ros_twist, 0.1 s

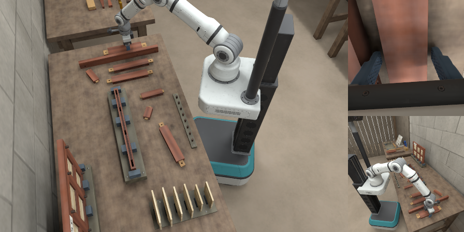R 652 -246 17, 0 0 -100, 41 -91 0, 76. Base. Camera 138 1111 1334, 9 -56 -82, -99 -16 0

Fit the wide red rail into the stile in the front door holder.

twist: {linear: {x: 0.000, y: 0.000, z: 0.000}, angular: {x: 0.00, y: 0.00, z: 0.00}}
gripper: {position: 0.076}
cmd_vel: {linear: {x: 0.000, y: 0.000}, angular: {z: 0.00}}
